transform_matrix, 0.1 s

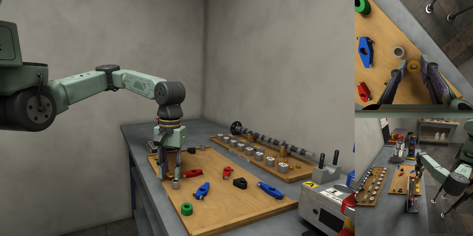R 529 -211 40, 0 -1 -100, -31 95 0, 32. Base. Camera 138 -583 327, 73 65 -21, 66 -75 0
matrix: -0.949 -0.315 0.000 0.529 -0.315 0.949 -0.005 -0.211 0.002 -0.005 -1.000 0.040; gripper: 0.032
base: 0.000 0.000 0.000

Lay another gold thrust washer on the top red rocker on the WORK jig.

matrix: -0.952 -0.306 0.000 0.531 -0.306 0.952 -0.005 -0.208 0.002 -0.005 -1.000 0.077; gripper: 0.026
